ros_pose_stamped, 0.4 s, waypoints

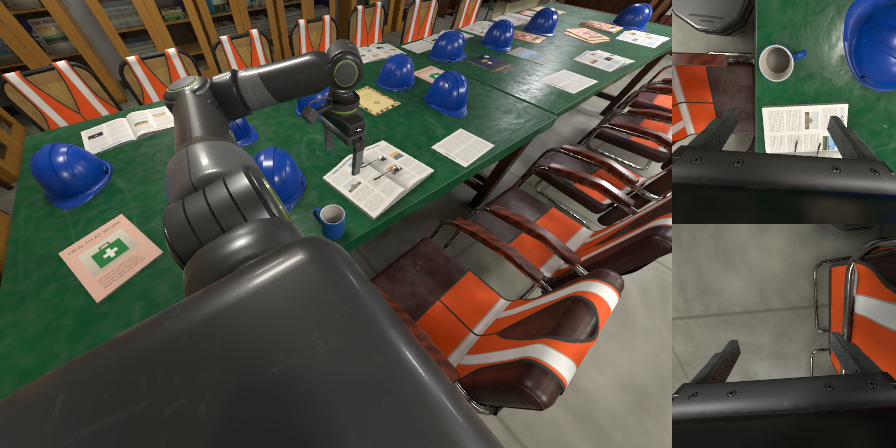R 505 -391 102, 0 0 -100, 0 100 0, 110. L 385 459 278, 0 0 -100, 0 100 0, 110. Camera 96 61 666, 33 48 -81, 83 -56 0
right_pose: {position: {x: 0.5045, y: -0.3907, z: 0.1025}, orientation: {x: 0.000, y: -1.000, z: 0.001, w: 0.001}}
right_gripper: {position: 0.1100}
left_pose: {position: {x: 0.3850, y: 0.4593, z: 0.2782}, orientation: {x: 0.000, y: -1.000, z: 0.001, w: 0.001}}
left_gripper: {position: 0.1100}

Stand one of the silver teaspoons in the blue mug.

right_pose: {position: {x: 0.5052, y: -0.3904, z: 0.1017}, orientation: {x: 0.000, y: -1.000, z: 0.001, w: 0.001}}
left_pose: {position: {x: 0.4491, y: 0.4783, z: 0.2363}, orientation: {x: 0.004, y: -1.000, z: 0.001, w: -0.024}}
left_gripper: {position: 0.0700}
